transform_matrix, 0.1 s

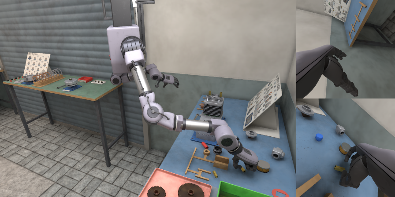R 498 -598 21, 5 1 -100, 98 -19 5, 15, tips 15 25 108, 23 67 109, 5 43 74, -11 40 66, -27 37 59. L 344 282 110, 24 63 -74, -96 26 -8, 96, tips 15 12 123, 26 -105 124, 5 -106 125, -16 -106 122, -40 -102 103. Base. Camera 20 -1217 707, 8 91 -42, 99 -11 -6
right matrix: 0.191 0.980 0.052 0.498 0.981 -0.191 0.007 -0.598 0.017 0.049 -0.999 0.021; gripper: 0.015; thumb: 0.015 0.025 0.108; index: 0.023 0.067 0.109; middle: 0.005 0.043 0.074; ring: -0.011 0.040 0.066; little: -0.027 0.037 0.059
left matrix: -0.140 -0.961 0.238 0.344 -0.729 0.262 0.632 0.282 -0.670 -0.085 -0.737 0.110; gripper: 0.096; thumb: 0.015 0.012 0.123; index: 0.026 -0.105 0.124; middle: 0.005 -0.106 0.125; ring: -0.016 -0.106 0.122; little: -0.040 -0.102 0.103
base: 0.000 0.000 0.000

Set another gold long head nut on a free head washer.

right matrix: 0.200 0.979 0.050 0.496 0.980 -0.200 -0.001 -0.598 0.009 0.050 -0.999 0.004; index: 0.022 0.067 0.109
left matrix: -0.140 -0.961 0.238 0.344 -0.729 0.263 0.632 0.282 -0.670 -0.085 -0.737 0.110
